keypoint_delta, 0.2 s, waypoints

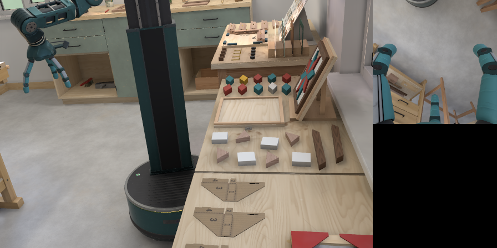R -539 392 1273, 0 100 0, 8 0 -100, 148, tips 0 -84 153, 73 42 153, -73 42 153. Base. Camera 635, -5 43 90, 99 11 0

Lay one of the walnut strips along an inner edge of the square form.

R501500498499500500499500500 B512500521
